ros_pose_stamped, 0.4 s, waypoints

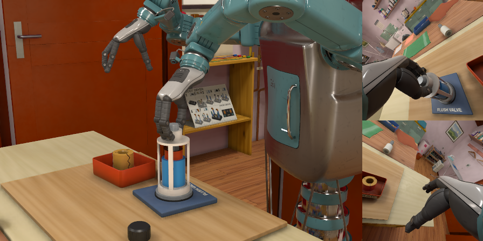R 526 -182 260, 0 0 -100, 100 0 0, 96, tips 15 -12 123, 21 106 124, 4 106 125. L 474 173 170, 0 0 -100, -73 -68 -1, 29, tips 15 -25 124, 21 -70 125, 3 -68 125. Base. Camera 670 1128 447, -21 -94 -25, -98 22 -1
right_pose: {position: {x: 0.5262, y: -0.1818, z: 0.2604}, orientation: {x: -0.707, y: -0.707, z: 0.000, w: 0.000}}
right_gripper: {position: 0.0960}
right_thumb: {thumb_x: 0.0150, thumb_y: -0.0120, thumb_z: 0.1231}
right_index: {index_x: 0.0212, index_y: 0.1056, index_z: 0.1243}
right_middle: {middle_x: 0.0040, middle_y: 0.1063, middle_z: 0.1253}
left_pose: {position: {x: 0.4743, y: 0.1733, z: 0.1695}, orientation: {x: -0.917, y: 0.400, z: -0.001, w: 0.003}}
left_gripper: {position: 0.0293}
left_thumb: {thumb_x: 0.0150, thumb_y: -0.0246, thumb_z: 0.1241}
left_index: {index_x: 0.0212, index_y: -0.0695, index_z: 0.1253}
left_middle: {middle_x: 0.0032, middle_y: -0.0683, middle_z: 0.1252}
base: {forward: 0.0000, left: 0.0000, turn_left: 0.000}

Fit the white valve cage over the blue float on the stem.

right_pose: {position: {x: 0.5263, y: -0.1817, z: 0.2603}, orientation: {x: -0.707, y: -0.707, z: 0.000, w: 0.000}}
left_pose: {position: {x: 0.4743, y: 0.1733, z: 0.1715}, orientation: {x: -0.926, y: 0.378, z: 0.003, w: 0.002}}
left_gripper: {position: 0.0332}
left_thumb: {thumb_x: 0.0150, thumb_y: -0.0233, thumb_z: 0.1242}
left_index: {index_x: 0.0217, index_y: -0.0722, index_z: 0.1258}
left_middle: {middle_x: 0.0034, middle_y: -0.0707, middle_z: 0.1255}
base: {forward: 0.0004, left: -0.0003, turn_left: 0.000}
